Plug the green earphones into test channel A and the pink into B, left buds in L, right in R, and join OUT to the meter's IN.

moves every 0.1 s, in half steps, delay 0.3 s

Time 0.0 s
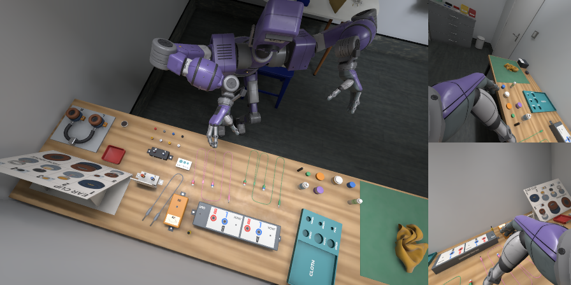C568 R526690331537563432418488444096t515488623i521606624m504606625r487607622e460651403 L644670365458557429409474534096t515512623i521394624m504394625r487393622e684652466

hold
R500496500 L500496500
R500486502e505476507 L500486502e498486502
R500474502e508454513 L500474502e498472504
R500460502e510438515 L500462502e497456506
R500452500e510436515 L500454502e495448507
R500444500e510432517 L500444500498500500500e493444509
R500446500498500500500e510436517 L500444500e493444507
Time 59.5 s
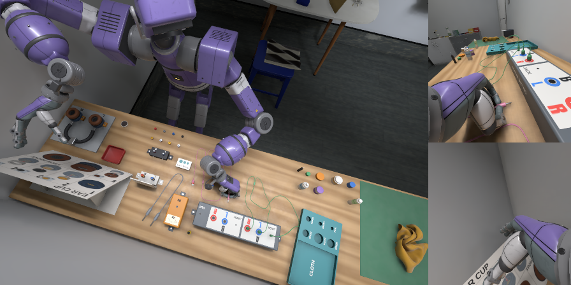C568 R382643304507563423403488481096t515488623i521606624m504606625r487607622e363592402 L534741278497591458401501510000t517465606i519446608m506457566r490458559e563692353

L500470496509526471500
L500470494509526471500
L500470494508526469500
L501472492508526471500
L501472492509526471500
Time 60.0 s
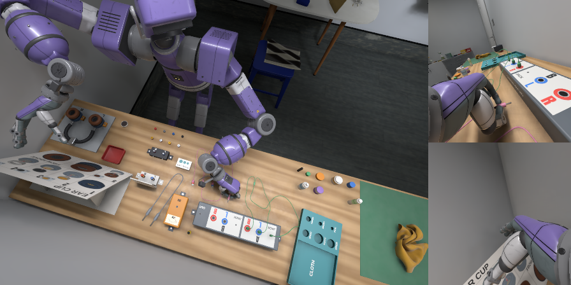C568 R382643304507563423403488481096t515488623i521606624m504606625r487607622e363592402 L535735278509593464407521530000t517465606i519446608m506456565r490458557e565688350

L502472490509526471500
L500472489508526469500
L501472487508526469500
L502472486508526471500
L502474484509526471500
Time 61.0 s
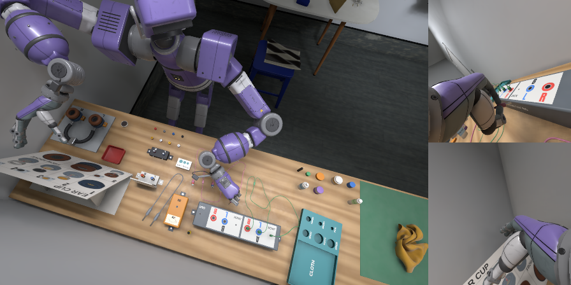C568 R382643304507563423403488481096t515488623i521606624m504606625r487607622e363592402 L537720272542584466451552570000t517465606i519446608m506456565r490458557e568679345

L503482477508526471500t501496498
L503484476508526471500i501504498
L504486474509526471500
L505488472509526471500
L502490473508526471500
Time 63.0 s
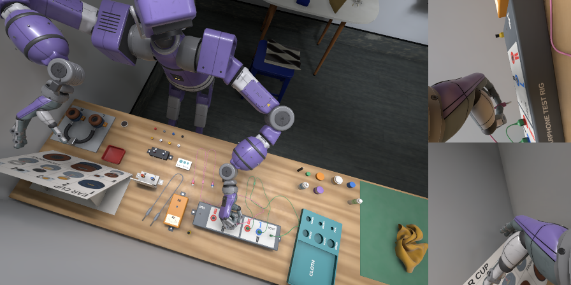C568 R382643304507563423403488481096t515488623i521606624m504606625r487607622e363592402 L540716247562537431571512569000t518465606i519446608m506455563r490457556e575666344

hold
hold
hold
hold
L500504500503500499500
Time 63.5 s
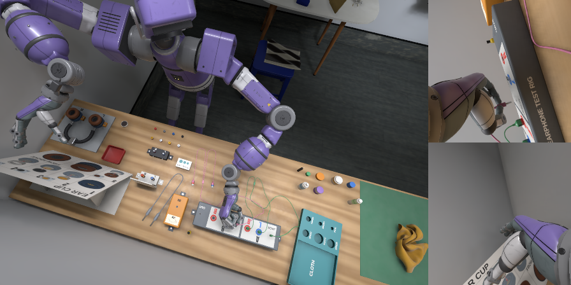C568 R382643304507563423403488481096t515488623i521606624m504606625r487607622e363592402 L540718247559534427577504564000t518465606i519446608m506456564r490458557e575665344

L500510500503500497500t501495498i501505497
L500514500m500499499r500499499
L500516500i500505497
L500514500
L500512500
L500508500
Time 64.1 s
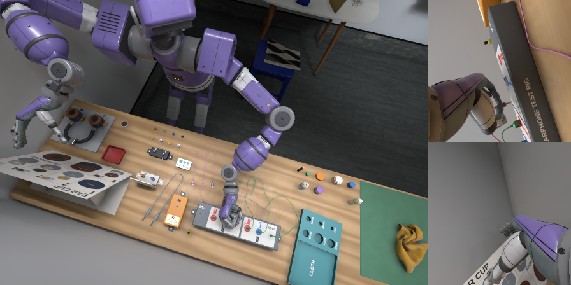C568 R382643304507563423403488481096t515488623i521606624m504606625r487607622e363592402 L540720247560534427577502564000t518465606i520446608m506455563r490457556e575665344

L500508500
hold
Lt501494497i501506496
L500504500t501493497i501507496
Lt501492496i502508495
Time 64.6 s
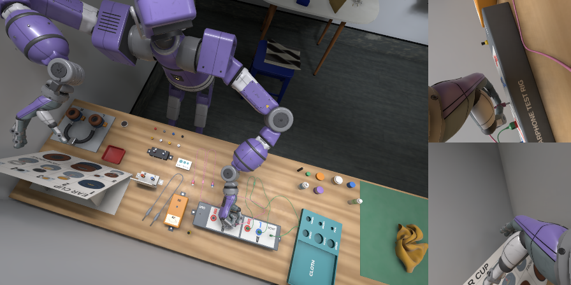C568 R382643304507563423403488481096t515488623i521606624m504606625r487607622e363592402 L540723247560534427577502564000t518465606i519446608m506455563r490457556e574667343

Lt501490495i502509494
Lt502489495i502510494
L502504501t502487493i501513492
L503506503494500504500t504480488i503518486
L503510503487500510500t504479487i504519485
L501512503t504478486i504520484
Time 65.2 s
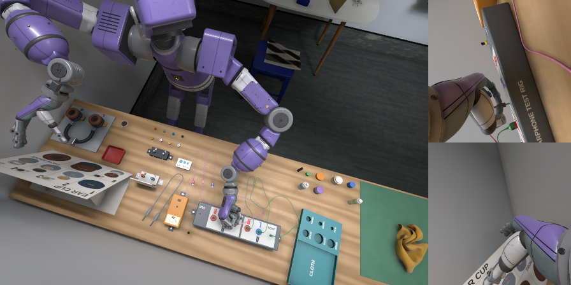C568 R382643304507563423403488481096t515488623i521606624m504606625r487607622e363592402 L540723246560534427577502564000t517465606i520446608m506455563r490457556e574667343

L501514503i505520485
L499514502
L499516502500500500500
L499518502
L499522502
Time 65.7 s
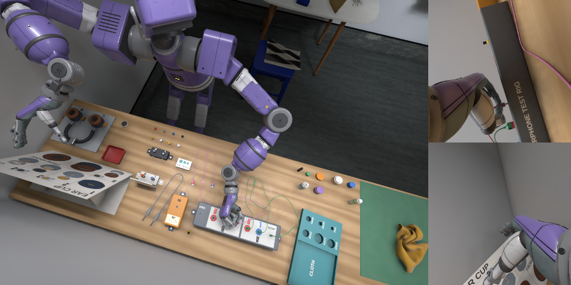C568 R382643304507563423403488481096t515488623i521606624m504606625r487607622e363592402 L540724247558532426576509564000t517464606i519446609m506455563r490457556e574668344

L499524502
L499524502
hold
hold
L497510503
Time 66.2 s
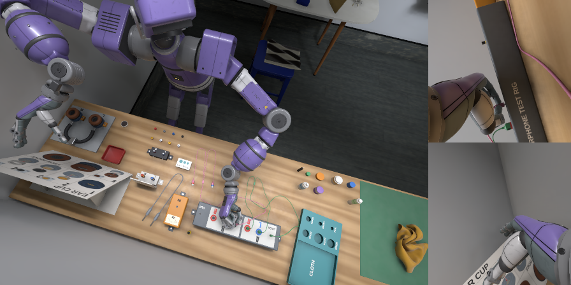C568 R382643304507563423403488481096t515488623i521606624m504606625r487607622e362592402 L540725247559531425576510564000t515463606i519446609m506455563r490457556e573670344

L497504503
Li505521483
hold
hold
L499502504t503489494i502512492
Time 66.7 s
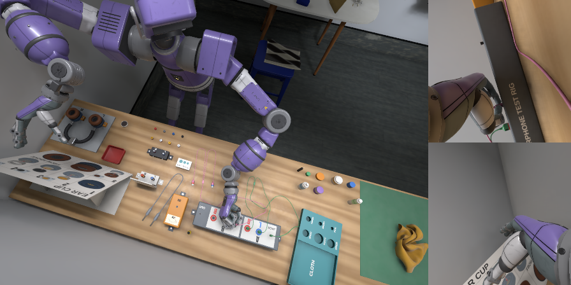C568 R382644304507563423403488481096t515488623i521606624m504606625r487607622e362592402 L540726247559532426576509564000t515463606i519446609m506455563r490457556e573670344

L499500504t499500500i500501500
L497500503t499501500i499499500
L499500504t500502500i499498500
L498496506t500503500i499498500
L495492507t500503500i499497500
L493490508t501508500i499491499m500501504r500502504
L492488510499498502500t501507501i499491498m500500506r500501505
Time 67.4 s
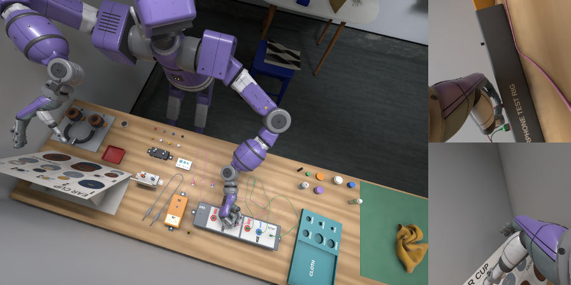C568 R382643304507563423403488481096t515488623i521606624m504606625r487607622e362592402 L540726247558532426576509564000t515464607i519445610m506455563r490457556e573670344

L490484515498494510500t502504500m500500506r500501505
L487482521495488517500m500500506r500501505
L488482525493480523500m500501505r500501504
L486484529492476529500m500501504r500501504
L486484529492476531500
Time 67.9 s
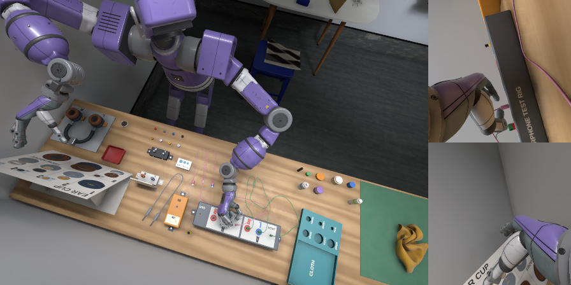C568 R382643304507563423403488481096t515488623i521606624m504606625r487607622e362592402 L538723250559534426575512565012t516472607i517435608m506455568r490458561e575669345

L486486529492476531500e493508497
L488488530492476529500e491510496
L486488529492474531500e489512496
L487492532492474531500
L487492532492474531500
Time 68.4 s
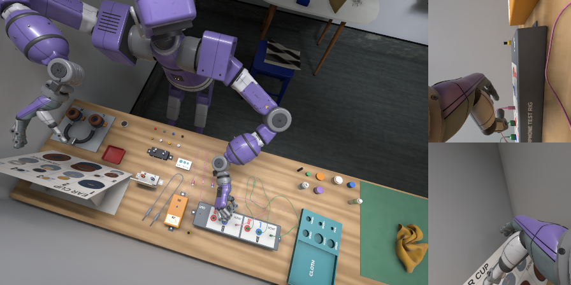C568 R382643304507563423403488481096t515488623i521606624m504606625r487607622e363592402 L535719257562544436555533576012t517472607i517434608m506456574r490459566e574670346

L489494532492476529500
L487494532491476529500
L488494534490474530500
L488496534492474531500
L488496534492474531500
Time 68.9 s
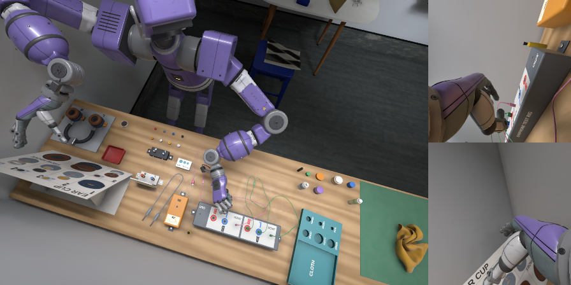C568 R382643304507563423403488481096t515488623i521606624m504606625r487607622e363592402 L532717266561558446526550583012t517472607i517434608m506456574r490459566e572674345

L489498532492476531500
L488498534492476531500
L489498532492476529500
L488500534492474529500e484520498
L488502534492474531500
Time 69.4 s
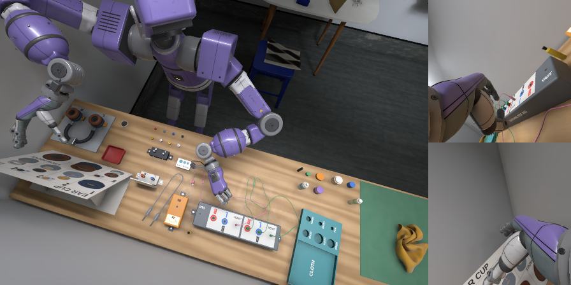C568 R382643304507563423403488481096t515488623i521606624m504606625r487607622e363592402 L528716275554570454492559580012t517472607i517434608m506456574r490459566e568680346

L488502534492476531500
L487502533492476531500e480544522
L487504533492476531500e467574549
L488506534492474531500e455588568
L491508533492474529500e449582572
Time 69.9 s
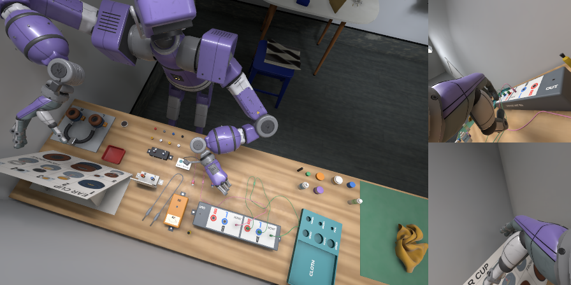C568 R382643304507563423403488481096t515488623i521606624m504606625r487607622e363592402 L525717284543580459459558570012t517472607i517434608m506456574r490459566e565685347

L491508533492476529500e445570566
L491512533492476529500e446560564
L489512532491474529500e447550556
L487514532490474530500e439546560
L487516532490474530500e433544564
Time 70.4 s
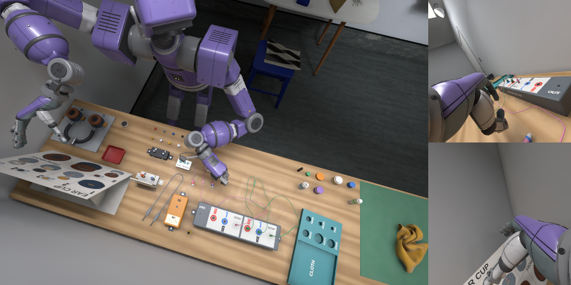C568 R382643304507563423403488481096t515488623i521606624m504606625r487607622e362592402 L521718292527588461430546555012t517472607i517434608m506456574r490459566e554704362

L489518528492476531500e429538568
L490524526492476531500e437528561
L492526520492476529500
L494528515491476529500
L495526507491476529500
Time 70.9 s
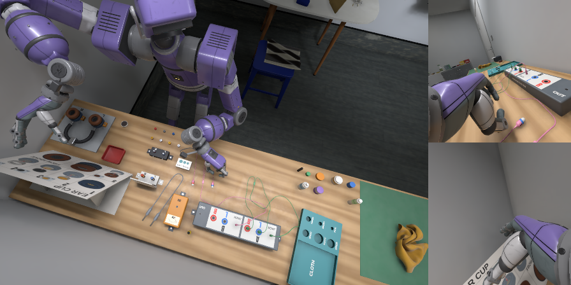C568 R382643304507563423403488481096t515488623i521606624m504606625r487607622e362592402 L518722300511590458410527534012t517472607i517434608m506456574r490459566e538716378

L497524503494480526500
L498516499495486517500
L498510499496492509500
L498506499
hold
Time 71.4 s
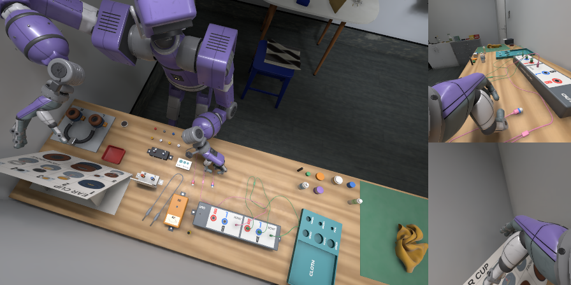C568 R382643304507563423403488481096t515488623i521606624m504606625r487607622e363592402 L516729303497588453401504513012t517472607i517434608m506456574r490459566e529719387

hold
L501500498
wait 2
L499504493
L498508484
L499518471502498501500
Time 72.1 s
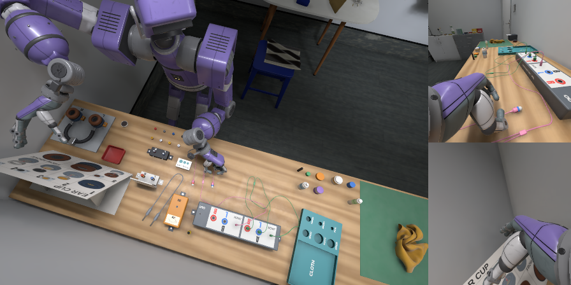C568 R382643304507563423403488481096t515488623i521606624m504606625r487607622e362592402 L516730303496587451400500509012t517472607i517434608m506456574r490459566e527719388

L497526464
L496534466
L496536473e499500487
L499532482e501500492
L500526489t500497500i500503500e501500498
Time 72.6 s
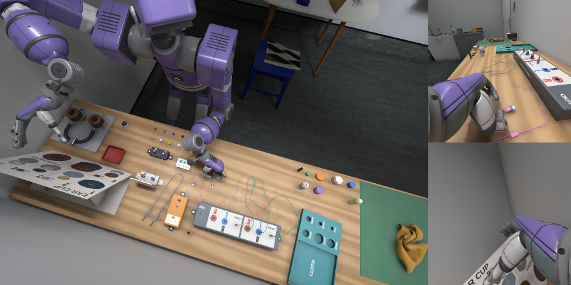C568 R382643304507563423403488481096t515488623i521606624m504606625r487607622e362592402 L515734297496588452400500508012t517472607i517434608m506456574r490459566e525719385

L500518496t500495500i500505500
L499508497i501505500
Li501505500
L500502500i501505500
Lt500499500i500505500
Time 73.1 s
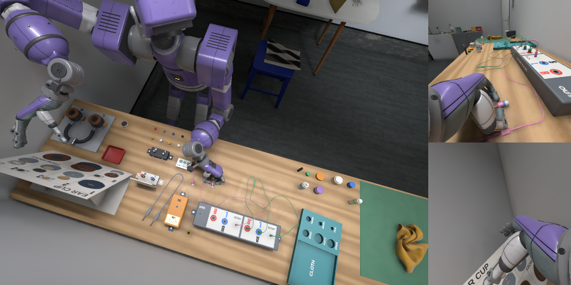C568 R382643304507563423403488481096t515488623i521606624m504606625r487607622e363592402 L515741293496588452400500508007t517468606i518437608m506456574r490459566e525719383

Lt500498500i500505500
Lt500500499i500502499
Lt500496497i501504497m500500498r500500498
Lt501493496i502507495m500500497r500500497
Lt501495498i501504498m500500497
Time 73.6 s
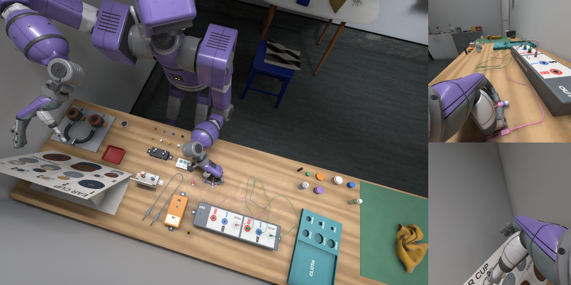C568 R382643304507563423403488481096t515488623i521606624m504606625r487607622e362592402 L515741293496588452400500508002t518467607i518443609m507456574r490459566e525719383

Lt500499499i500502499m500500497r500500497
Lm500500497r500500497
Lm500500497
Lm500500497r500500497
L500500500
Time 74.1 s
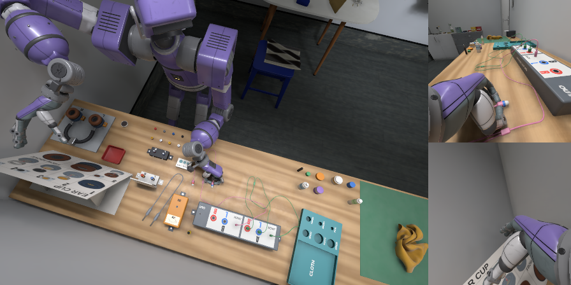C568 R382643304507563423403488481096t515488623i521606624m504606625r487607622e363592402 L515741293496588452400500508001t518466605i519443607m507456570r490459562e525719383

L500496500m500500497r500499498
L500492500501502498500
L501484498503510488500
L501476498506518481500
L501470496508522475500
L500466494507526473500e519496486
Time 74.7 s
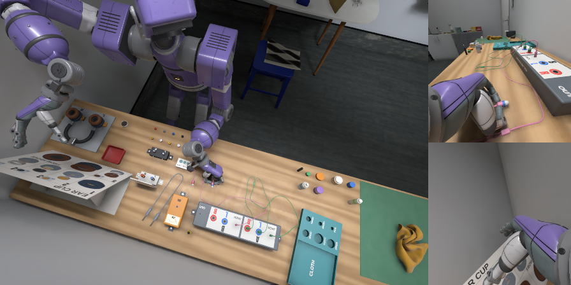C568 R382643304507563423403488481096t515488623i521606624m504606625r487607622e363592402 L515741293496588452400500509002t518466605i518443607m507456565r490459558e525719383

L504464491508526471500e511496489
L504466491509526473500e513496488
L505466487509528471500e517494485
L504468484508528471500e510498491
L503468482507526473500e512496487
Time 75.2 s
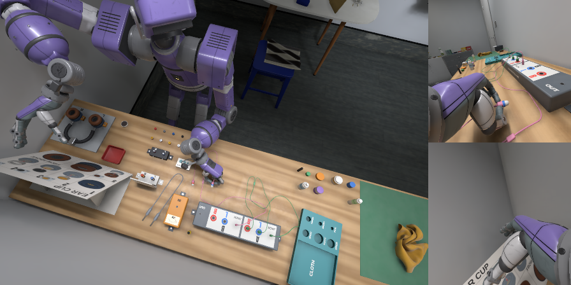C568 R382643304507563423403488481096t515488623i521606624m504606625r487607622e363592402 L516733292506590457406520529002t518466605i518443607m507456565r490458558e529718380

L506468481508526471500m500499500r500499499
L506470479508526471500t500499500m500499499
L507472477509528471500
L505474476509528473500
L506476474509528473500t500497499i501505498
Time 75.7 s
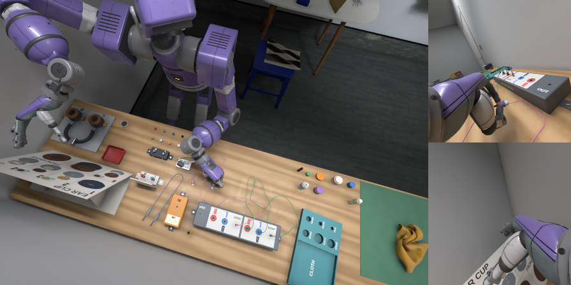C568 R382643304507563423403488481096t515488623i521606624m504606625r487607622e363592402 L517725288520590461423539551002t518466605i518443607m507456564r490458558e533717376

L507480473507526473500
L508480471508526471500
L510482470508526471500
L510484470509528473500
L508486469509528473500
